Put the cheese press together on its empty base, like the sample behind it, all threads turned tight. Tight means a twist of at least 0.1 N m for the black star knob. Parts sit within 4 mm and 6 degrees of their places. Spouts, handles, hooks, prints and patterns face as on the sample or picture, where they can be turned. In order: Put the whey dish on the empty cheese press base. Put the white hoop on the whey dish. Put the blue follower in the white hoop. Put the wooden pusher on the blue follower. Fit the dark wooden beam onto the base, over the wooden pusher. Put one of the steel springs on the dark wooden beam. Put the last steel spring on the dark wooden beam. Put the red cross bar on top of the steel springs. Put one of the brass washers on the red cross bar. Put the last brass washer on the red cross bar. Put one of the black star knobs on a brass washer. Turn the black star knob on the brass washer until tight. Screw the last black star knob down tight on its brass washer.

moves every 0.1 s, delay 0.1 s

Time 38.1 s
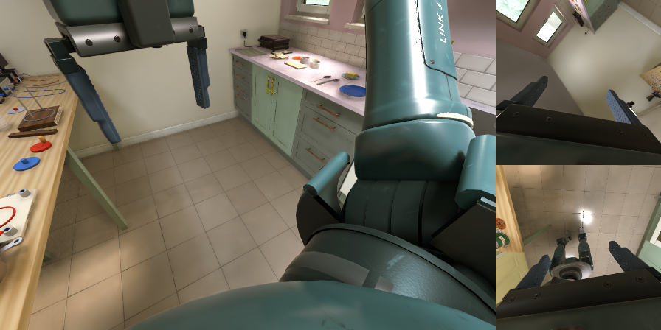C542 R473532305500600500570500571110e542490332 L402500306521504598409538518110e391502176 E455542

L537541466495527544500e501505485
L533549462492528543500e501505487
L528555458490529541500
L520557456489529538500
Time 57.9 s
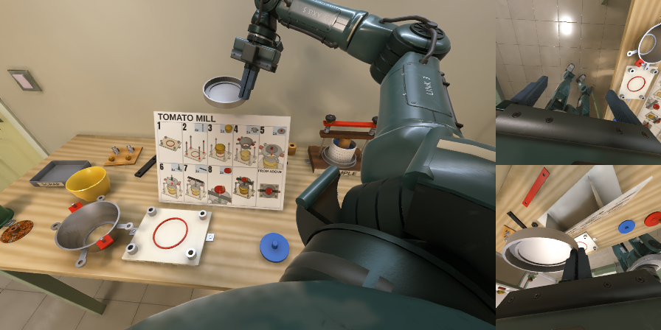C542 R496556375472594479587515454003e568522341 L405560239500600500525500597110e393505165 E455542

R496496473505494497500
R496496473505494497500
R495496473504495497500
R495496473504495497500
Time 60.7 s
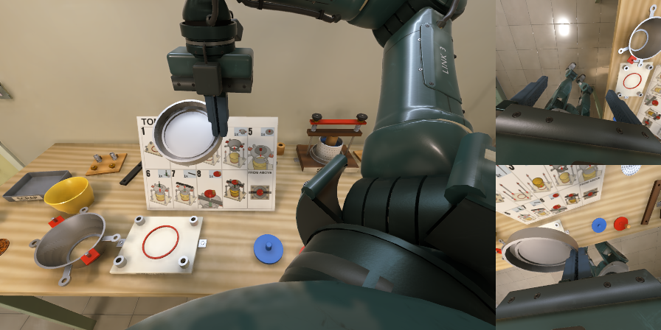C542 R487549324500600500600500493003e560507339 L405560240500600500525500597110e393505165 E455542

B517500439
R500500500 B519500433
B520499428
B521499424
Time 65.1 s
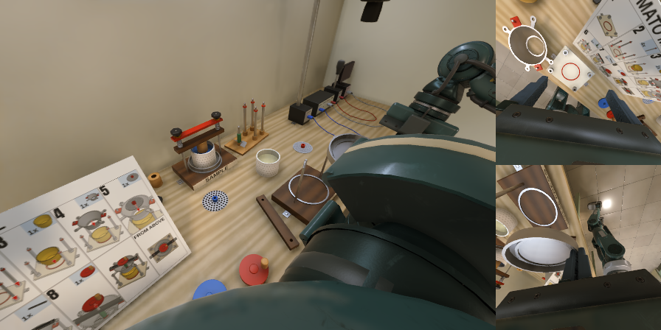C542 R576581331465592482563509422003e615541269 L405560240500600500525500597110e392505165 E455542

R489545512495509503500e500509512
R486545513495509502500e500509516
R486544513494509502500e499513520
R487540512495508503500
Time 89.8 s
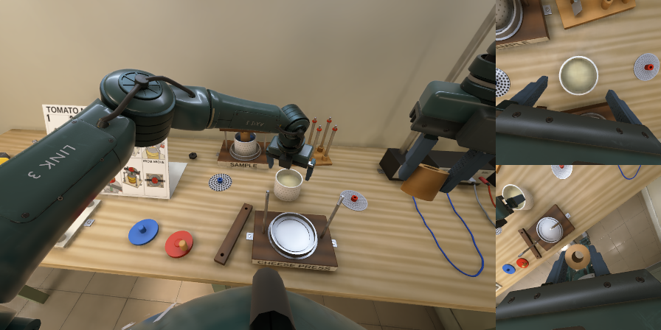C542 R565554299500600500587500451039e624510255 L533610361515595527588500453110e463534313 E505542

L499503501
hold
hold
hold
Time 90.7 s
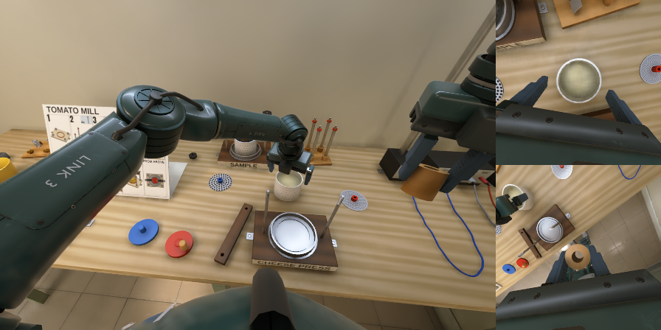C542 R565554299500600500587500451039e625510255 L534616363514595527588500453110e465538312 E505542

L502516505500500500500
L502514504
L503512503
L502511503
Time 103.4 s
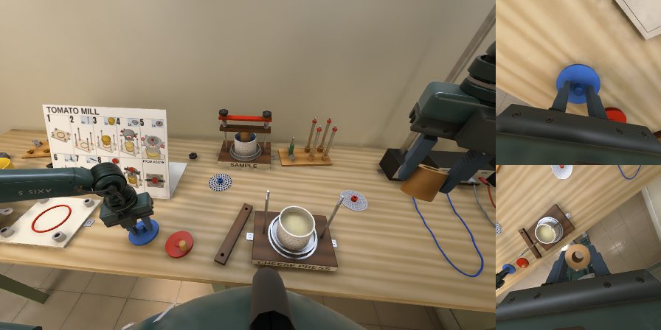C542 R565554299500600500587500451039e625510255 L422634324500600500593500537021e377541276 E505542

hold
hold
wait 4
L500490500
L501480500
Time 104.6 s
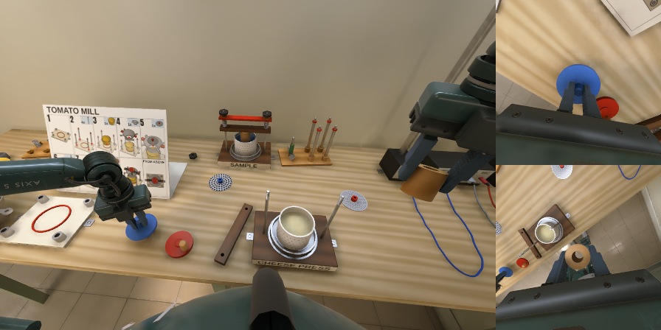C542 R565554299500600500587500451039e625510255 L426622322500600501593500537016e376538274 E505542

L542476483
L543475483499501500500
L543475483499501500500e517486524
L542475483500501500500
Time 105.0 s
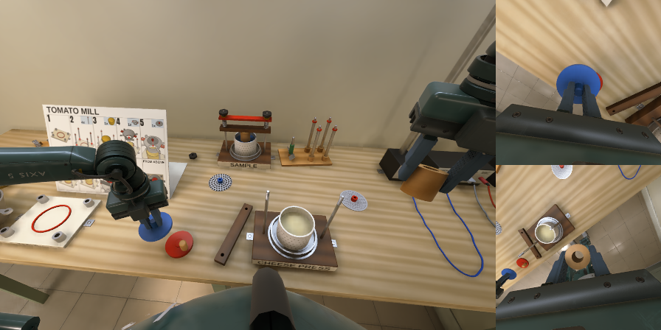C542 R565554299500600500587500451039e625510255 L444611315500600500593500536016e381534283 E505542

L542476483500501500500
L543476483
L543475483500501500500
L542475483500502500500e535480525
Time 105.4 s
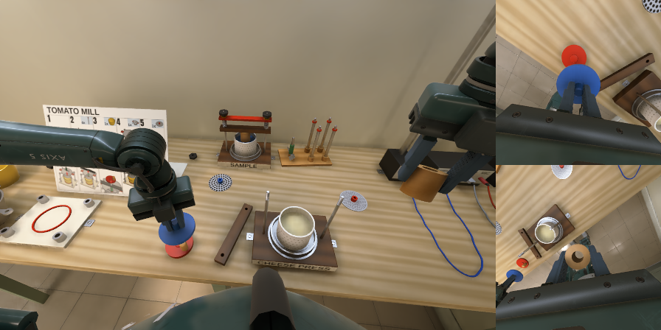C542 R565554299501600500587500451039e625510255 L463600308499600501594501534016e393528295 E505542

L542475483e536478522
L543475483499501499500e540481520
L543476484e542482518
L543477485500501499500
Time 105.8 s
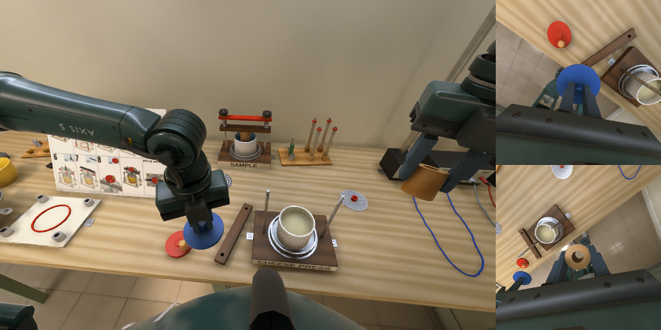C542 R565554299500600500587500451039e625510255 L482589300499600500595501532016e411518304 E505542

L545481487500502500500
L548487491
L550498500500501499500
L549509508500501499500e549503507
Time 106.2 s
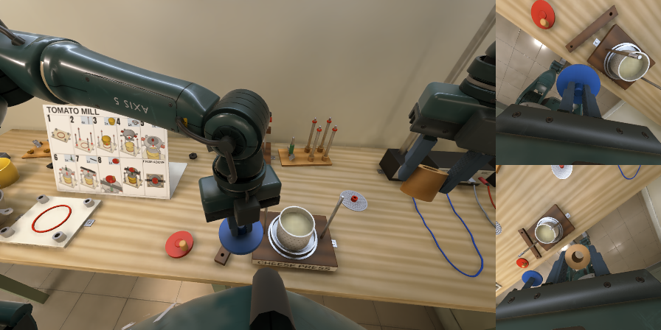C542 R565554299501600500587500451039e625510255 L503582295499600500595501530016e433515310 E505542

L544519514
L540526519500502499500
L536530524
L532530528501501500500
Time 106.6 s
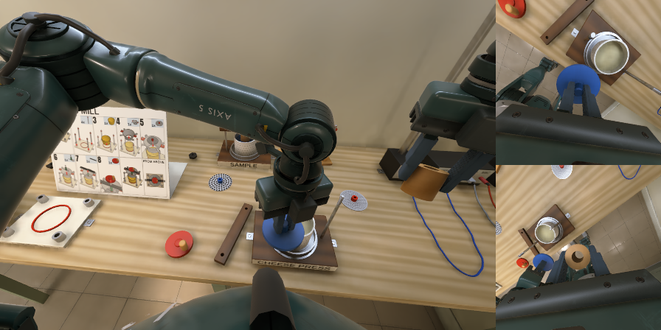C542 R565554299500600500587500451039e624510255 L522590302499600500596501528016e451521313 E505542

L523529531501501500500
L515526531
L507520526501501499500
L501513519
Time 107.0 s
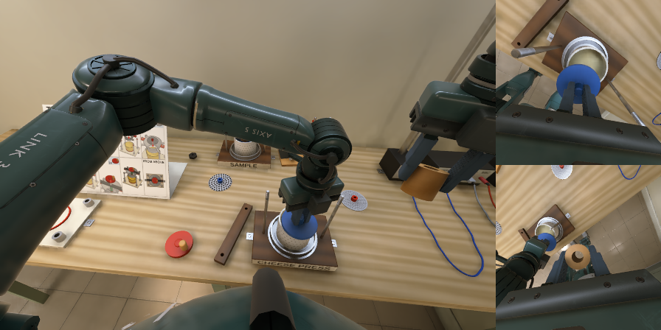C542 R565554299500600500587500451039e624510255 L532602314499600500596501528016e459530313 E505542

L499506510
L500502504
hold
hold
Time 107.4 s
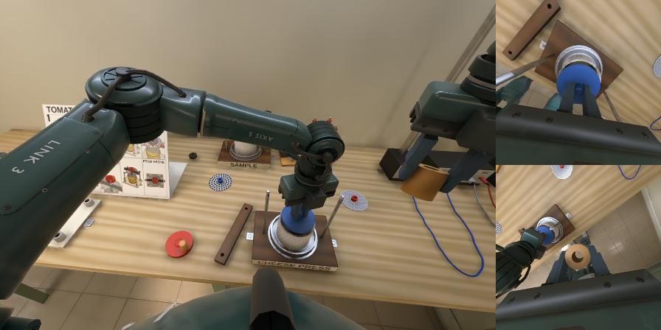C542 R565554299500600500587500451039e625510255 L532604318500600501596500527016e459531313 E505542

hold
L500502500
L500504500
L500506501500500499500
L500506501
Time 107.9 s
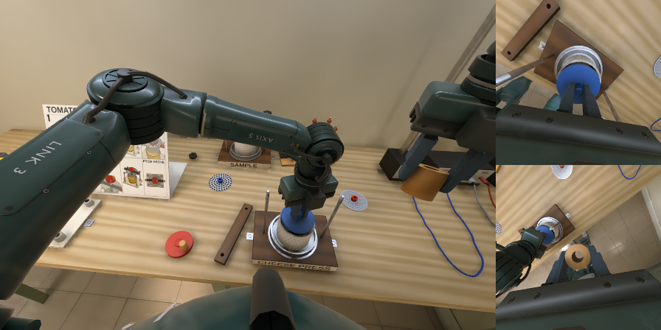C542 R565554299500600500587500451039e625510255 L532606318500600501596500527016e459532313 E505542

L500505500
L500504500
L500504501
L500504500
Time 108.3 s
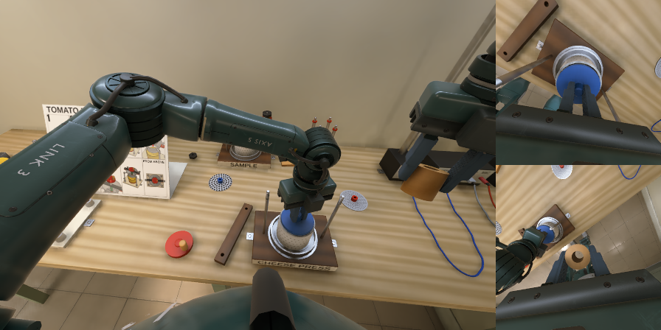C542 R565554299500600500587500451039e625510255 L532608318501600501596499527016e459533313 E505542

L500504500
L500504500
L500503500
hold
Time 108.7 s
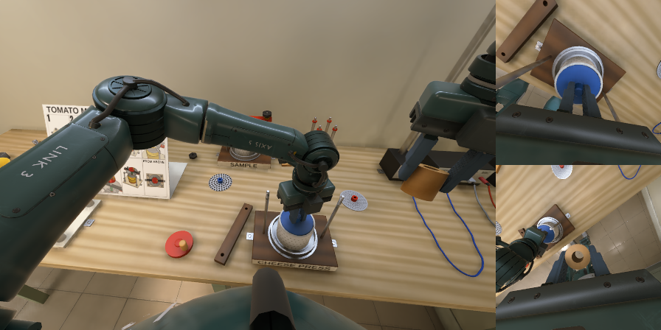C542 R565554299500600500587500451039e625510255 L532610318500600501596499527016e459534313 E505542

hold
L500503500
L500506500
L500508500
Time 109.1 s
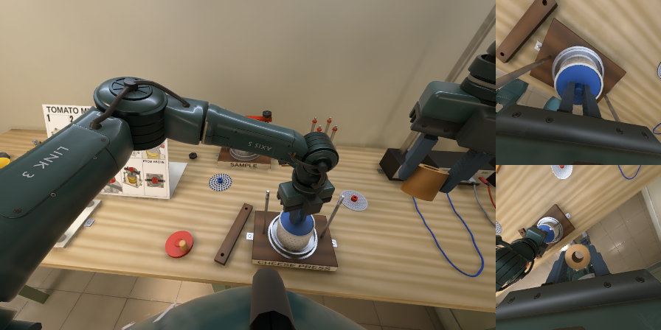C542 R565554299500600500587500451039e625510255 L532611318501600501596499527016e459535314 E505542

L500508500
L500505500
hold
hold
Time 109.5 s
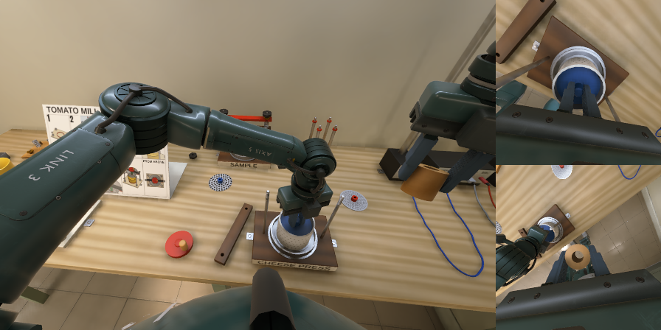C542 R565554299500600500587500451039e625510255 L532613318501600501596499527016e460536314 E505542

L500500500500500500514
hold
hold
hold
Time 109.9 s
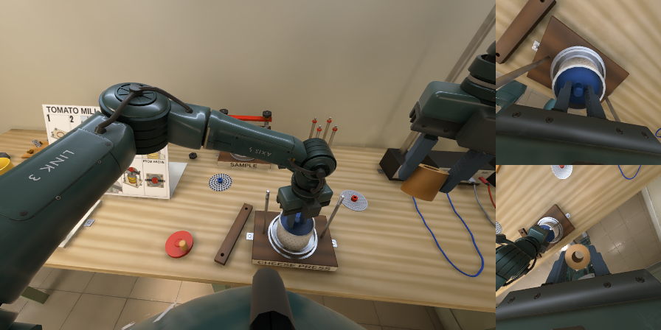C542 R565554299500600500587500451039e625510255 L532613318501600501596499527030e460536313 E505542

hold
hold
L500491500500500500512
L500480500
L499474500
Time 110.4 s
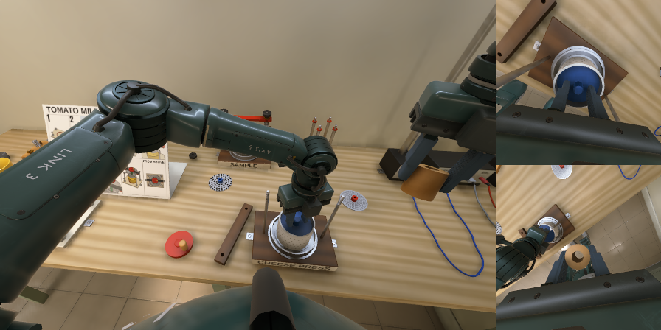C542 R565554299500600500587500451039e625510255 L532609318501600501596499527041e459534313 E505542

L497473498500502500500
L488479491502507501500
L480486484504511503500
L475491481506514504500e486479498
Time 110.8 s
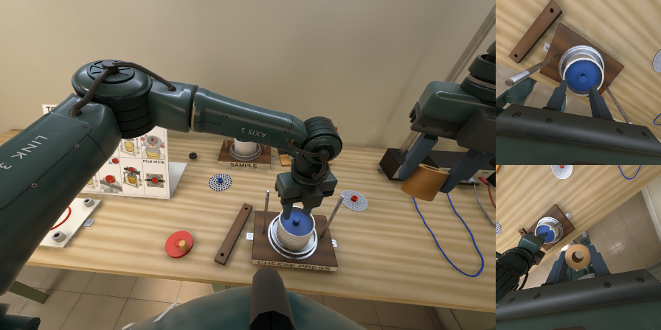C542 R565554299500600500587500451039e625510255 L527600314499600504598500518042e454527313 E505542

L473494480506515504500e485481498
L471496480505515504500
L470499483504515505500
L468507489502515504500
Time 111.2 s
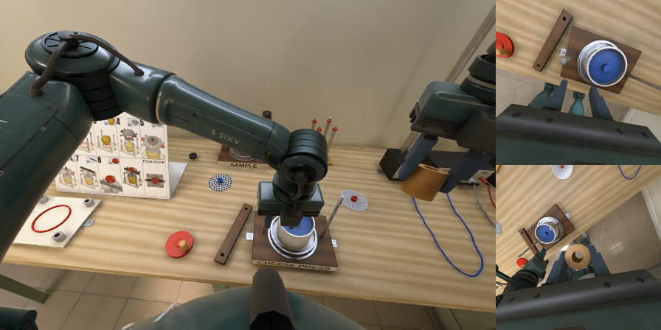C542 R565554299500600500587500451039e625510255 L514598306495599513600506495042e447520313 E505542

L467515497499514503500
L469522505496512501500
L472526511495510499500
L473528514494508499500
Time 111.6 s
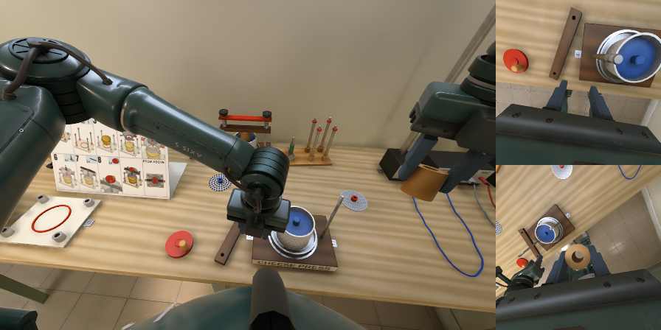C542 R565554299500600500587500451039e625510255 L501607307496599510597507476042e434525313 E505542

L474528514494508499500
L476527514495508498500
L478525513495507498500
L483519510496505499500
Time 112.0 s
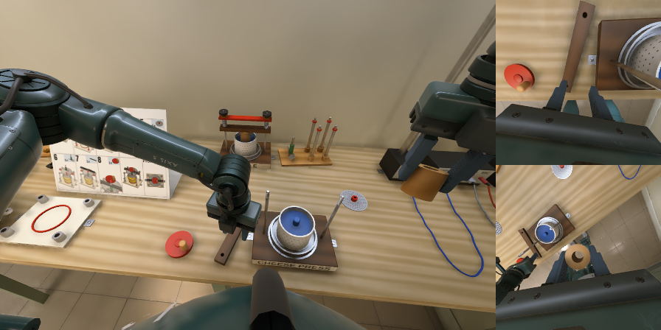C542 R565554299500600500587500451039e625510255 L490619313499600502593502464042e422533312 E505542

L489512507497503499500
L494506503
L498502501
hold
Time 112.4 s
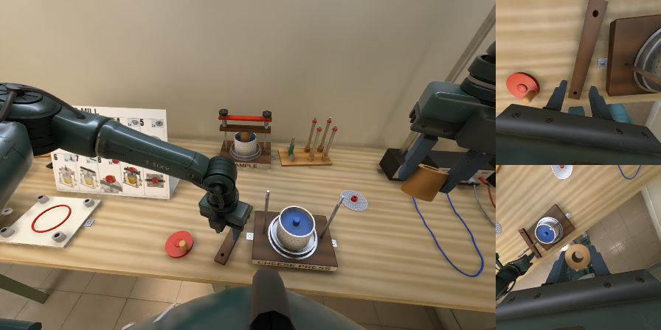C542 R565554299500600500587500451039e625510255 L487623315500600499592500461042e419536311 E505542

hold
L501510500500500500510e506501502
L502520501501500500500e508507503
L502523501
L501522500
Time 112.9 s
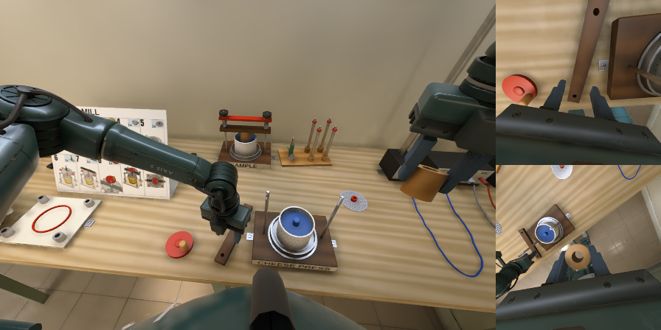C542 R565554299500600500587500451039e625510255 L487627316500600500592500461051e421537312 E505542

L500519499
L500515500
L500508500
L500503500
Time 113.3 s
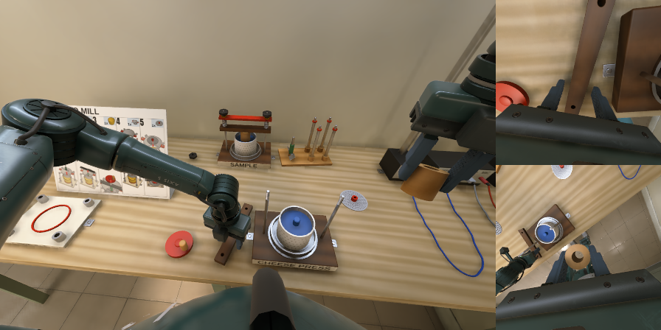C542 R565554299500600500587500451039e625510255 L487636316500600500592500462052e423543312 E505542

hold
hold
L500500500500500500473
L499500500
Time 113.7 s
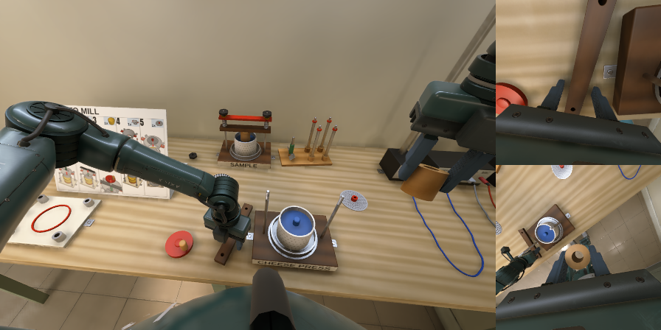C542 R565554299500600500587500451039e625510255 L487636316500600500592500462051e423543312 E505542

hold
hold
hold
hold
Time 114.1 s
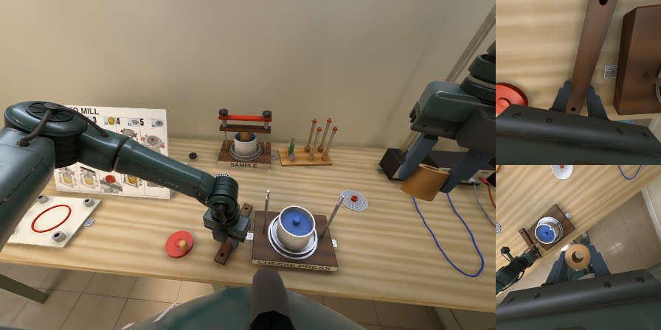C542 R565554299500600500587500451039e625510255 L487636316500600500592500462030e422543312 E505542

L500490500500500500494
L500480500
L500475500
R499500500500501500500 L499473500500499500500
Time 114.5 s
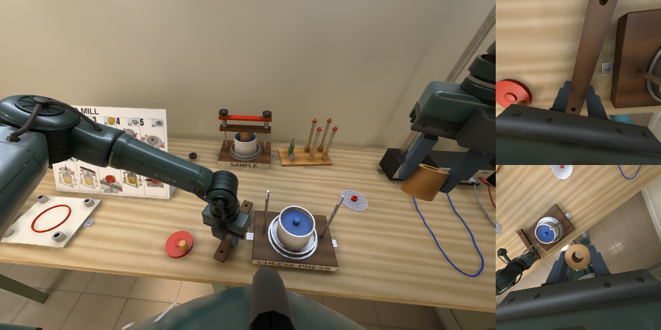C542 R565554299500600500587500451039e625510255 L487629315500600500592500462029e421539312 E505542

R495504500499507500500 L496472500500494500500
R491507501498514500500 L493473499500489500500
R489509502497517500500 L489476498500485500500
R489509502497518500500 L487478498500483500500
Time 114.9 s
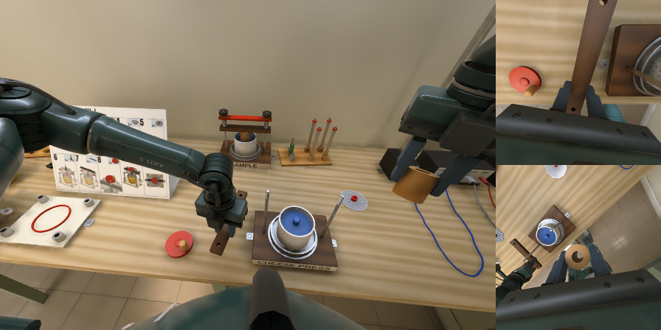C542 R562556300500600497577498436039e623508258 L484617315500600501597500476029e415532309 E505542

R489509501497518500500 L487479498500482500500
R488509501497518500500e492492508 L487479498500482500500e485486491
R488509501497518500500 L487479498500482500500e485485490
R489508501497518499500 L487479498500482500500
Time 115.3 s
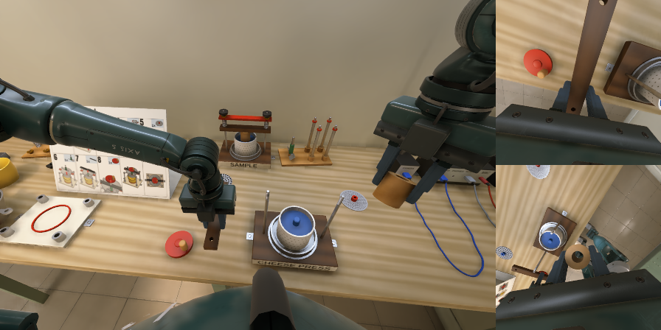C542 R557561300499600492557494418039e619506262 L478608314500600501600500503029e408526305 E505542

R489509501497518499500 L487479498500482500500
R489509501497518499500 L488479498499482500500
R489509501497518498500 L487479498499482500500
R489509501497518498500 L487479498500482500500
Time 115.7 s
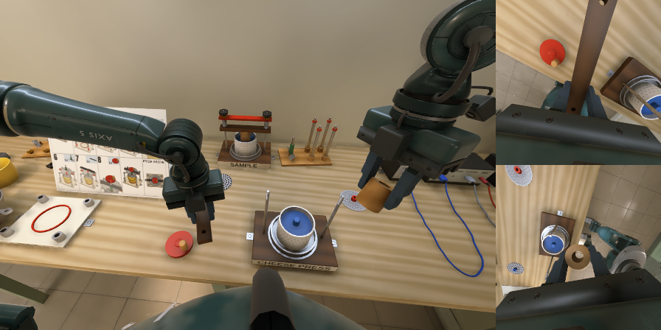C542 R552565301499599488532489406039e615504266 L472599313501600500595499531029e401522300 E505542

R488509501497518498500 L487479498500482501500
R488508502497518498500e488492509 L487479498500482501500
R489508502497518498500 L487479498500482500500
R489509501497517497500 L487479498500482500500
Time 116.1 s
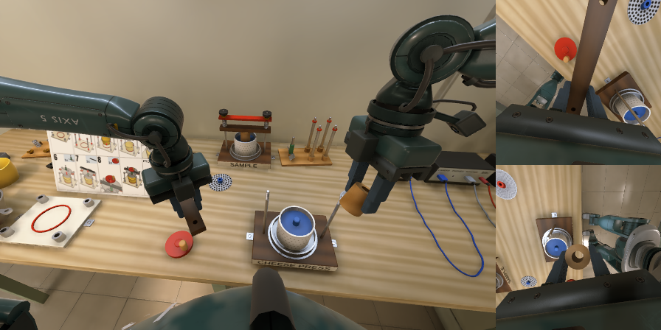C542 R546568302499599483504483401039e610501271 L466589312500600500583500556029e395519294 E505542

R489509501497517497500 L487479497500482500500e489490485
R490509502497518497500 L487479498500482500500
R491509503497518497500 L487479498500482500500
R491510503497517497500 L487479498500482501500
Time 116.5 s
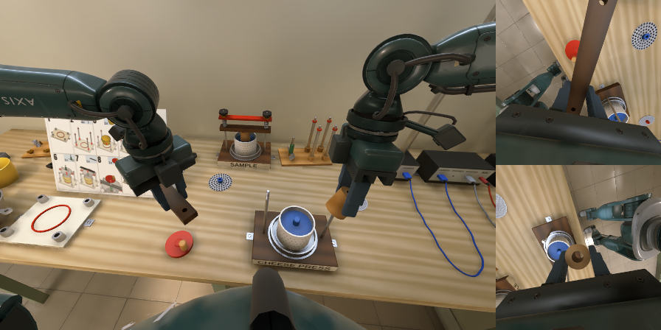C542 R542573302499598479476479405039e605500275 L461580311501600500564499577029e389515287 E505542

R492510503497517497500 L487479498500482501500
R492510504497518496500 L487479498500482500500
R493510505497518496500e487496509 L487479498500482500500
R494510506497517496500 L487479498500483500500
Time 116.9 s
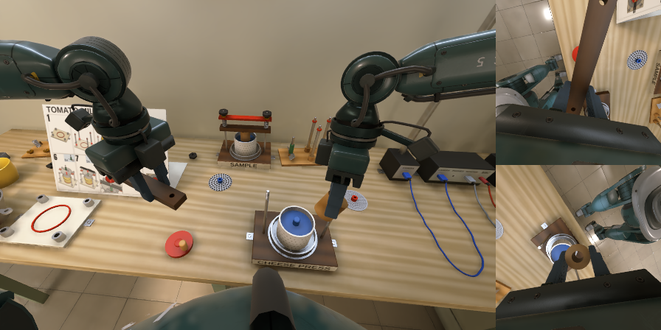C542 R538577304498597475451477416039e600499280 L455570310500600501540499592029e385514281 E505542

R495510506497517496500 L487479498499483500500
R495511506497517495500 L488480498499482500500
R496511507497517495500 L489482499500484501500
R497511508497517495500e495512511 L490485499500487501500e497495490
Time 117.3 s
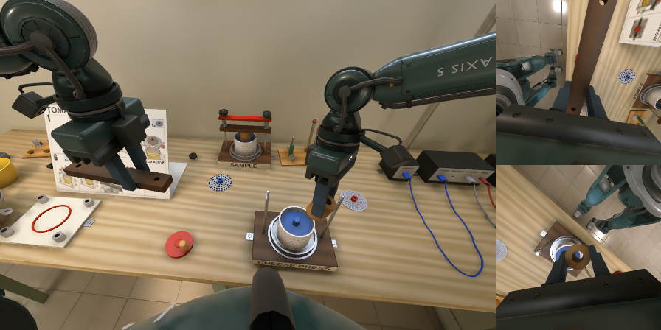C542 R536582307498596471429478433039e595500284 L449562309500600500515500599029e382513275 E505542

R497512508497517495500e496513511 L494491499500492500500
R497512507496517495500
R497511508496517495500 L500500500
R497511508497517494500e496513510
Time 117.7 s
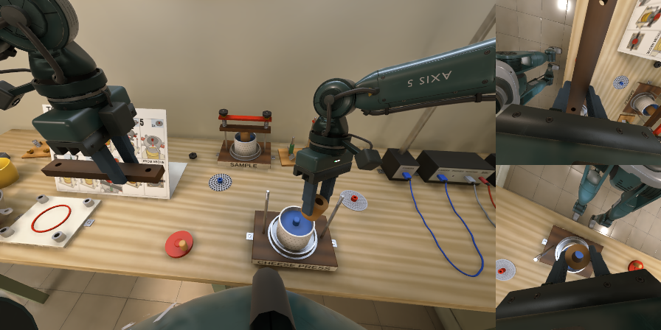C542 R535587310497594466412481456039e592504288 L448559308500600500508500600029e381512273 E505542

R497511507497517494500
R497512508497517494500
R497512508497517494500e494513510
R497513507497516493500e496516510
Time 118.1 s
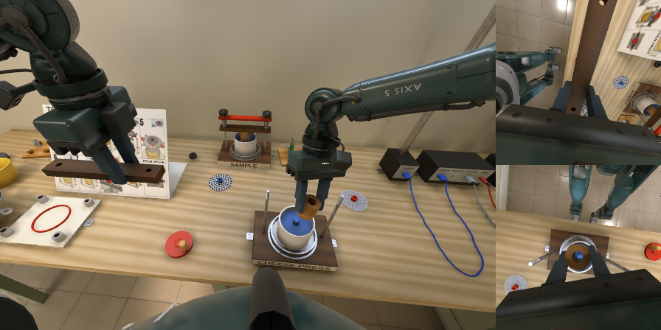C542 R533593314497593462402489481039e590510293 L448559309500600500508500600029e381512274 E505542

R498515507497516493500
R498517506497516494500
R498518504497513495500e496514507
R499517502498509496500e500517506
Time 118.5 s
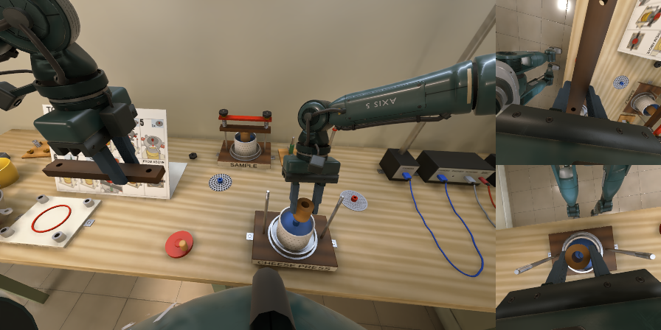C542 R532600316496591458400498504039e587516296 L448560308500600500508500600029e381512274 E505542

R500510501e501511503
L500499500
R500500499500500500500
hold
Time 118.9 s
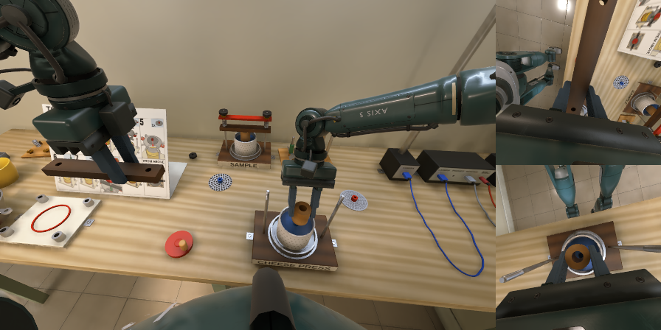C542 R532602316496591458400500508039e587518297 L448559309500600500508500600029e381512274 E505542

R500500500
R499502503
R497504504501501499500
R497503503
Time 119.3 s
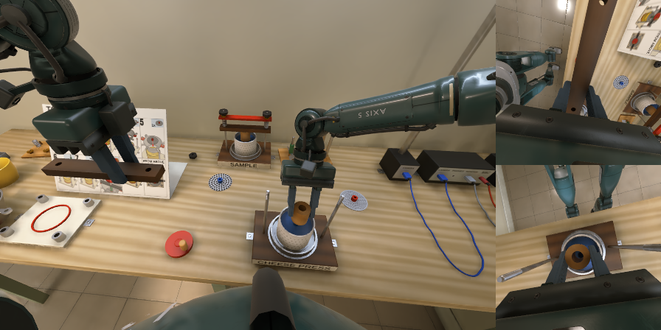C542 R532603317497591458400500509039e586519298 L448559309500600500508500600029e381512274 E505542

hold
hold
hold
R501501500500499500500
R501502500
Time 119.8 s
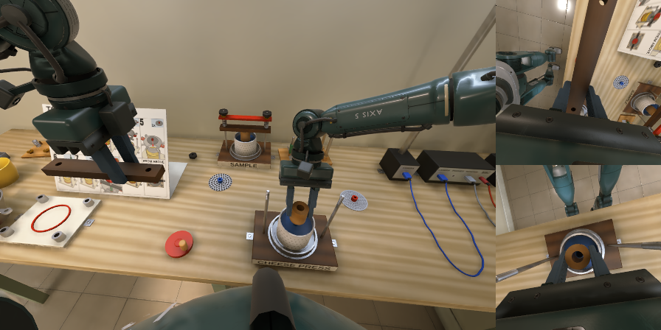C542 R532604317497591459400501508039e586519298 L448559309500600500508500600029e381512274 E505542

R500503500
R500504500501500501500
R500504500
R500504500500500500500
